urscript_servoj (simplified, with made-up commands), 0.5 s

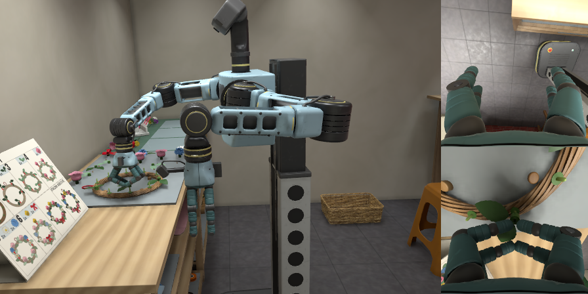R joints 88 18 -104 86 -90 69 76, 477 -7 53, 1 10 -100, -99 14 0, 3, tips 19 -9 109, 19 11 109, -19 7 108, -19 -7 108. L joints 96 134 -91 131 -91 95 -94, 203 501 158, 0 0 -100, 0 -100 0, 112, tips 19 66 131, 19 -66 131, -19 -66 131, -19 66 131. Torso joints 683. Base. Camera 185 1267 513, -4 -97 -25, -100 5 -5
right: servoj([1.5299, 0.3062, -1.8195, 1.4940, -1.5655, 1.2089, 1.3274])
right: rq_move(247)
right: set_thumb([0.019, -0.009, 0.109])
right: set_index([0.019, 0.011, 0.109])
right: set_middle([-0.019, 0.007, 0.108])
right: set_ring([-0.019, -0.007, 0.108])
left: servoj([1.6762, 2.3411, -1.5882, 2.2797, -1.5889, 1.6631, -1.6322])
left: rq_move(0)
left: set_thumb([0.019, 0.066, 0.131])
left: set_index([0.019, -0.066, 0.131])
left: set_middle([-0.019, -0.066, 0.131])
left: set_ring([-0.019, 0.066, 0.131])
set_torso([0.683])
set_base([0.000, 0.000, 0.0000])

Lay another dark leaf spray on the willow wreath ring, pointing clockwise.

right: servoj([1.4977, 0.2945, -1.8376, 1.4714, -1.5894, 1.1779, 1.3234])
right: rq_move(255)
right: set_thumb([0.019, -0.007, 0.108])
right: set_index([0.019, 0.007, 0.106])
right: set_middle([-0.019, 0.005, 0.108])
right: set_ring([-0.019, -0.005, 0.108])
